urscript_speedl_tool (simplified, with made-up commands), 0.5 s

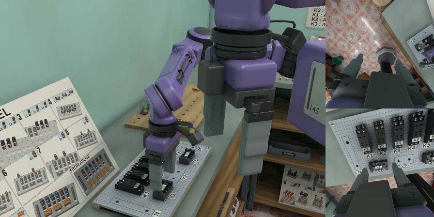R 3 481 706, 0 100 0, 40 0 92, 70. L 91 219 397, 0 100 0, -28 0 96, 94. Camera 549, 0 39 92, 100 -1 0

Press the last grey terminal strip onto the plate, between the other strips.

right: speedl(in_tool([0.074, 0.212, -0.029, 0.00, -0.01, -0.02]), a=5)
right: rq_move(64)
left: speedl(in_tool([0.000, 0.000, 0.000, 0.00, 0.00, 0.00]), a=5)
left: rq_move(0)
